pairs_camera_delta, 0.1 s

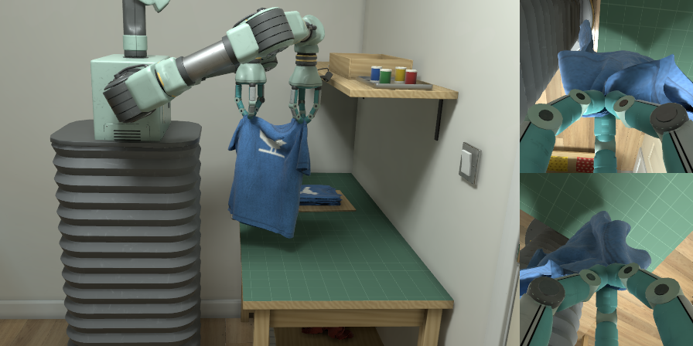R 125 -156 1476, -2 96 28, 14 28 -95, 0, tips 0 -5 147, 6 3 148, -9 6 146. L -29 -175 1526, -2 96 28, 78 -16 60, 2, tips 0 7 147, 7 -5 148, -9 -7 145. Base. Camera 672, 3 -96 -28

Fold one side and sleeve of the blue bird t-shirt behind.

R: position x=-10 y=+6 z=-23 rotation rx=-0.3 ry=+10.4 rz=+3.1 grip=+37 thumb thumb_x=+0 thumb_y=+27 thumb_z=-19 index index_x=-34 index_y=-19 index_z=-31 middle middle_x=+31 middle_y=-18 middle_z=-25 | L: position x=+3 y=-3 z=+4 rotation rx=-0.3 ry=+10.6 rz=+3.1 grip=+30 thumb thumb_x=+0 thumb_y=-27 thumb_z=-18 index index_x=-32 index_y=+20 index_z=-29 middle middle_x=+29 middle_y=+18 middle_z=-23 | base forward=+0 left=+0 turn_left=+0.0
